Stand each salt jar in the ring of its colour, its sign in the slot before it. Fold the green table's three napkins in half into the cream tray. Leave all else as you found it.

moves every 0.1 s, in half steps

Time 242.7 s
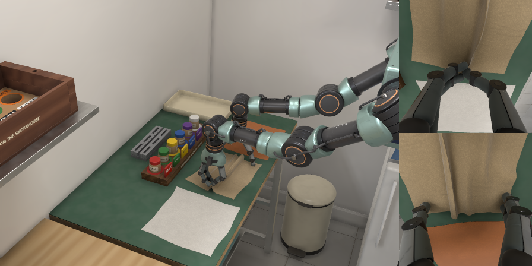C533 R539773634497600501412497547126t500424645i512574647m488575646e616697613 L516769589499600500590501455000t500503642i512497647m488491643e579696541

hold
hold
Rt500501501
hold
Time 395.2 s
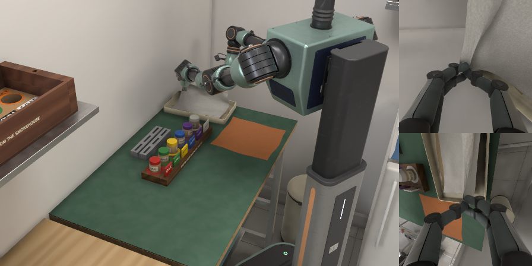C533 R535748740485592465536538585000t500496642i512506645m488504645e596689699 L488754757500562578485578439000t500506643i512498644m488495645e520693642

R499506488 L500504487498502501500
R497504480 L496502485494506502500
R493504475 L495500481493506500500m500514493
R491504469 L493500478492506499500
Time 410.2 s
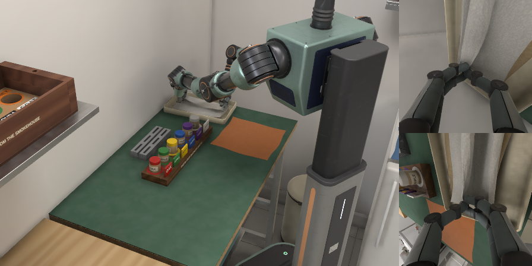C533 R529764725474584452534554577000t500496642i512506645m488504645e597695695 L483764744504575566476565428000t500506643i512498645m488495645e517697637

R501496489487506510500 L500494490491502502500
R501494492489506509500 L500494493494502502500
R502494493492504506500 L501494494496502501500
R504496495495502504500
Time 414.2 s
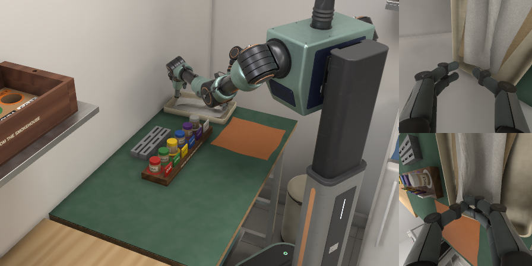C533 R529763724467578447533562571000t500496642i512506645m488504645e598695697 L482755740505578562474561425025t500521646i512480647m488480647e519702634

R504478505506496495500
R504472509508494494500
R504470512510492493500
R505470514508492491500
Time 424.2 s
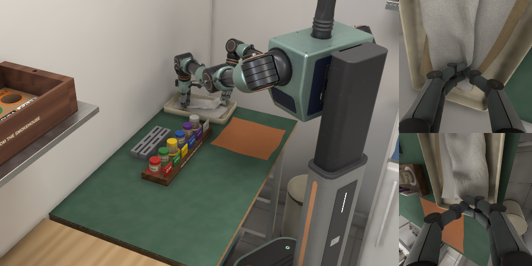C533 R532761735480588457533548581000t500496642i512506645m488504645e598706701 L487771735501599516482516403000t500505647i512494648m488495647e520697654

hold
hold
Li500518491
hold
L502494496501500502500
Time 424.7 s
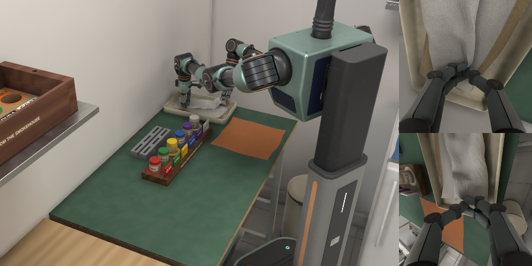C533 R532761735480588457533548581000t500496642i512506645m488504645e598706701 L487771735501599517482516403000t500504646i512495647m488495647e520697654

L502490496
L502486499503498500500
L501482502
L502480503504502502500
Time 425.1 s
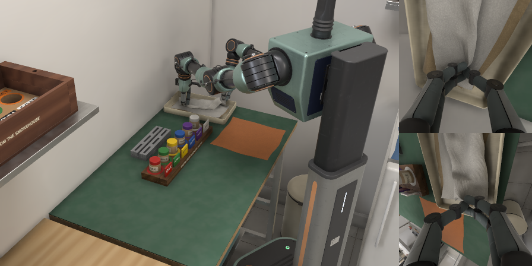C533 R532761735480588457533548581000t500496642i512506645m488504645e598706701 L487768736501598518483518403000t500504646i512495647m488495647e521699654

L502478506505504504500
L503484508505506504500
L503484510505506504500
L503486510505506504500
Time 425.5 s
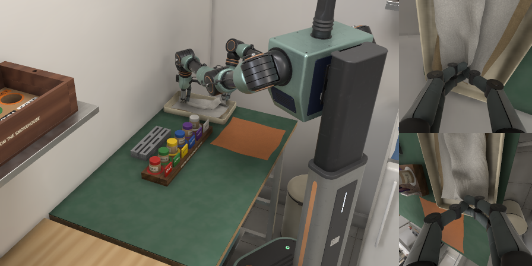C533 R532761735480588457533548581000t500496642i512506645m488504645e598706701 L487765738499598522479521405000t500504646i512495647m488495647e522700654

L503488510504506502500
L502490509504506502500
L502492506
L503496500501502502500
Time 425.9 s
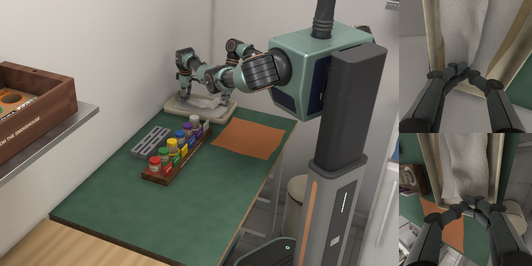C533 R532761735480588457533548581000t500496642i512506645m488504645e598706701 L487764741499597524475523406000t500504646i512495647m488495647e522698654

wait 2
L502496496
hold
R503498498 L502496499
R503500498 L503498500503500500500
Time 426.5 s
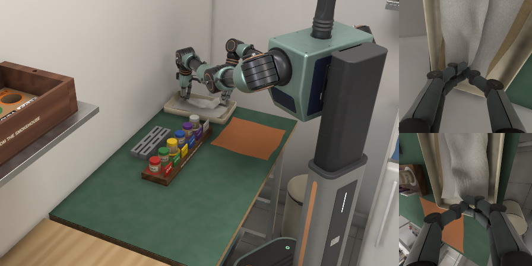C533 R532761735480588457533548581000t500496642i512506645m488504645e598706701 L487764741498597524475522406000t500504646i512495647m488495647e522698655

R503502498502500499500 L505498506505502504500
R503504498 L506500511508502504500
R504504495502500499500 L504500515508502504500
R505506496500498497500 L503502513508502504500
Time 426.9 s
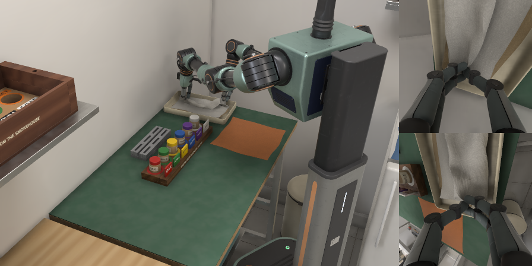C533 R532762735481588457534547582000t500496642i512506645m488504645e598707701 L487764743497596527474526407000t500504646i512495647m488495647e522698655

R503504498 L504500515509502506500
R503504498503500498500 L505502514511502504500
R503504498 L505502514511502504500
R505504496 L504504512511502504500
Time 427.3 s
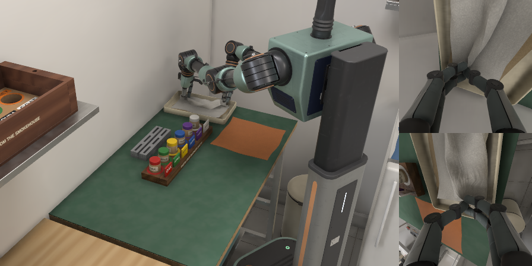C533 R533763735483589458534545582000t500496642i512506645m488504645e598706701 L488765747495594533471531409000t500504646i512495647m488495647e524699655

R503504498 L504504512511502504500
R503506498 L504506512512504503500
R503504498 L504504512512504503500
R504504499 L503506510511502504500
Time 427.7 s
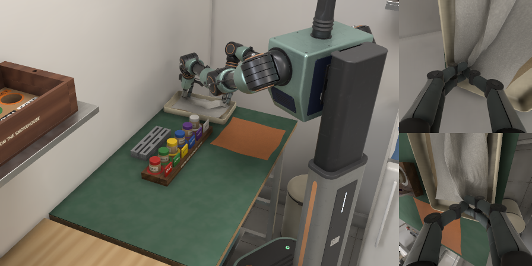C533 R533765735483589458534545582000t500496642i512506645m488504645e598707701 L488767751493591542468538413000t500504646i512495647m488495647e524701654

L503504508508502504500
R503500498 L505504504507502502500
L504500502
hold
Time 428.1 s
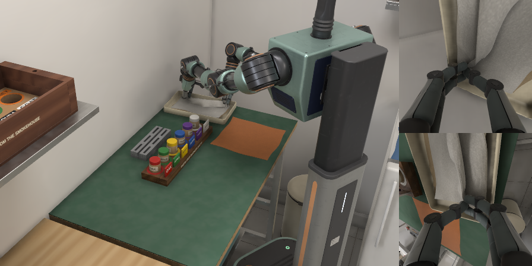C533 R533766735483589458534545582000t500496642i512506645m488504645e598707701 L489769753492588546467541415000t500504646i512495647m488495647e525702654

hold
R503498498
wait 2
R502500496 L502496496501502502500
R502502496 L499496496500504503500
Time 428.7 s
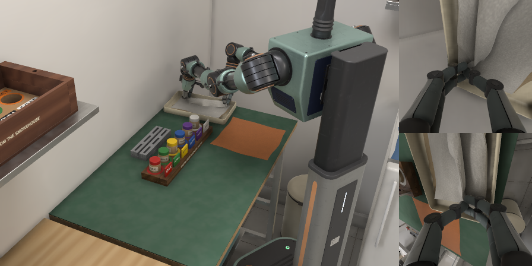C533 R533766735483589458534545582000t500496642i512506645m488504645e598707701 L489768753492588546466541415000t500504646i512495647m488495647e525701654

R501506494 L499498496498504504500
R500506493500498500500 L498496494498506507500
R500506490 L498498491498506507500
R500504490 L496498491498506507500
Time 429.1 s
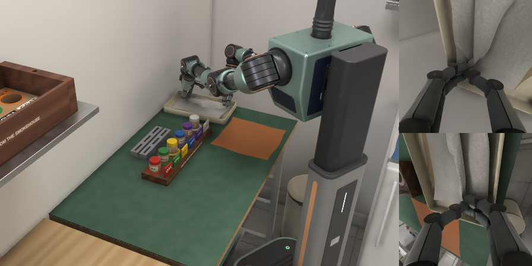C533 R533768734483589458534545583000t500496642i512506645m488504645e598707701 L488768753490589545461539416000t500504646i512496647m488495647e525701654

R500502487498500501500 L496496491496502505500
R499502486496500501500 L494496489494500505500
R497502482496500501500 L495498486492500503500
R494500482497500502500 L495498484492500503500
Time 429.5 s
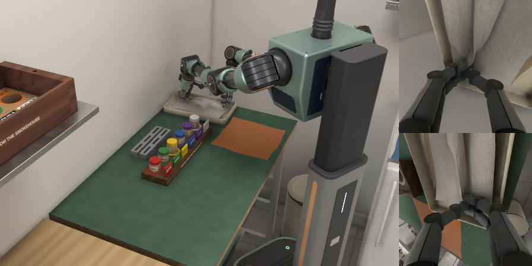C533 R533769732483588456533547582000t500496642i512506645m488504645e598707700 L486768752488590542459535415000t500504646i512496647m488495647e525700655

R494498479497500502500 L494498482492498503500
R494498479497500502500 L493496480494498505500
R497498480494500502500 L494496482494500505500
R497500480494500502500 L495498481492500503500
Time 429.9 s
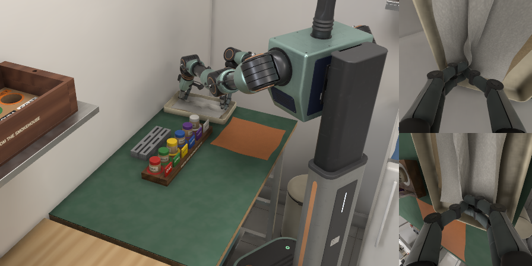C533 R531769728481586454532550580000t500496642i512506645m488504645e598708698 L484769748485592537459529413000t500504646i512496647m488495647e525701654

R495498481492502503500 L492496483491500502500
R495498481492502503500 L494496482493500500500
R497498482492502503500 L494496482493500500500
R497498482492500503500 L495498481493500500500
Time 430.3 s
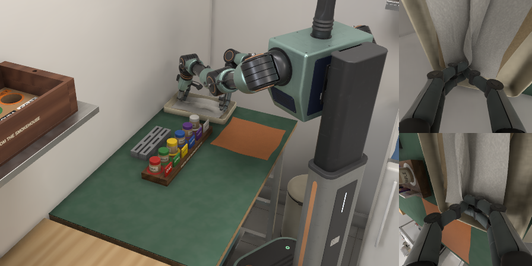C533 R529769725479584449532555577000t500496642i512506645m488504645e598709698 L483769745485593532459524412000t500503646i512496647m488495647e524700654

R497498482494500505500 L492494483494500502500
R495498484494500505500 L495496484496502501500
R497498487494500502500 L497498487496502501500
R500496490496500501500 L499498488
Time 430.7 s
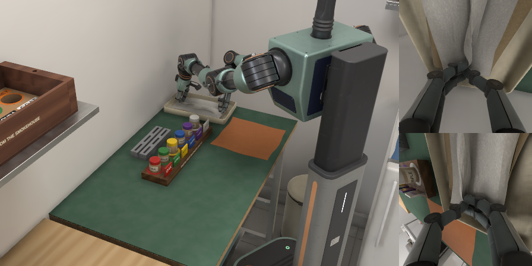C533 R528769722477581446531559575000t500496642i512506645m488504645e598709698 L481768743484594529458520412000t500503646i512496647m488495647e523700654

R501496494
hold
hold
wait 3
R502498499
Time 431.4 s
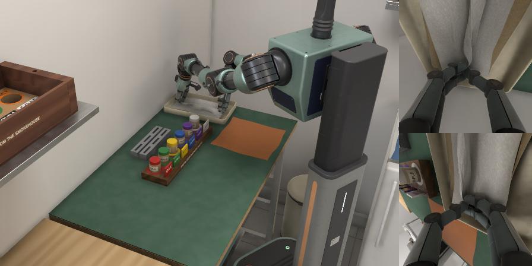C533 R528769721477580445531560574000t500496642i512506645m488504645e597709698 L481769742484595528458519411000t500503646i512496647m488495647e523701654

hold
hold
hold
L501496494
R502498493498502501500 L500496493497500500500
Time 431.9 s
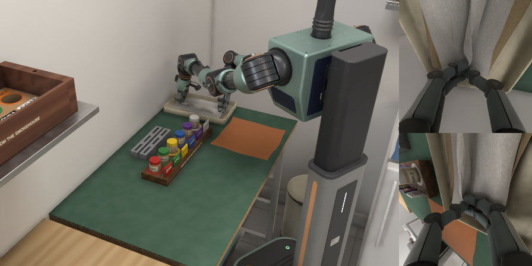C533 R528769721477580445531560574000t500496642i512506645m488504645e597708698 L481769742484595528458519411000t500503646i512496647m488495647e523701654

R500498490497502502500 L496496488496498498500
R499498488495502504500 L495496486496498498500
R497496487494500505500 L495498484496498498500
R498496484492502503500 L495496484496500498500
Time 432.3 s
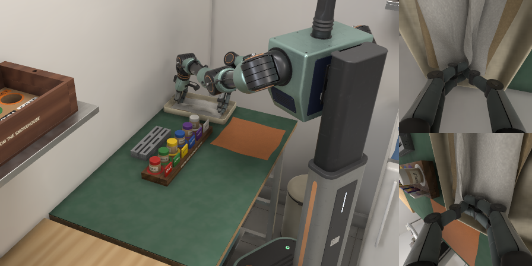C533 R527769720474578442530563572000t500496642i512506645m488504645e598709698 L480769740485596525459517410000t500503646i512496647m488495647e522700654

R499498486494502502500 L495496484494500499500
R499498486495502504500 L495496484494500499500
R497498487495500504500 L495496484494500499500
R497498487494500502500 L495498481493500500500
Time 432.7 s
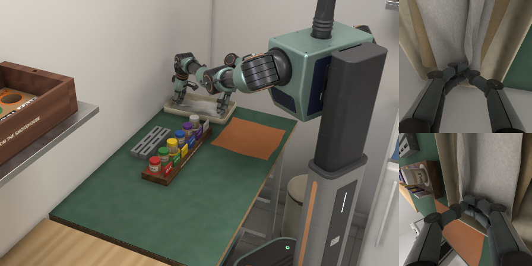C533 R526769717472575440529566569000t500496642i512506645m488504645e598710697 L478769738486597522459514410000t500503646i512496647m488495647e521699654

R497498487494500502500 L497498482494500502500
R499498486495502504500 L498498484494500502500
R500498487495502504500 L497498487
L499496488496502501500
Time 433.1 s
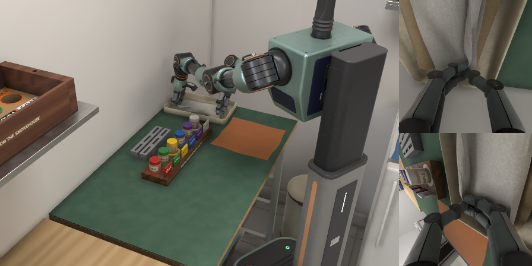C533 R525769715470572437528570566000t500496642i512506645m488504645e598711696 L477769735485597518459510409000t500503646i512496647m488495647e521698654

R502498496 Lt500478487
L502496496500500500500
hold
hold
